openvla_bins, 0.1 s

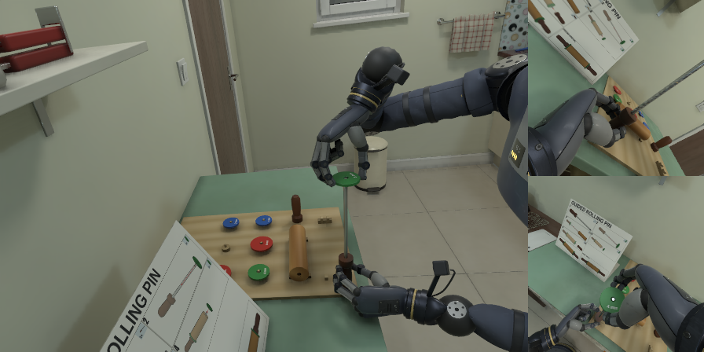R 155 1 692, 16 98 15, -98 17 -7, 48, tips 15 11 125, 25 74 126, 6 75 126, -10 42 59, -22 40 54. L 183 210 794, -40 -33 86, 91 -26 33, 18, tips 16 -29 124, 24 -62 125, 7 -62 125, -10 -43 56, -22 -42 50. Base. Camera 629, -11 -88 -45

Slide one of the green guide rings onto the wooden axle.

128 128 128 128 128 128 89 128 128 128 128 128 128 128 128 128 128 128 128 128 128 128 128 128 128 128 128 128 9 128 128 128 128 128 128 128 128 128 128 128 128 128 128 128 128 128 128
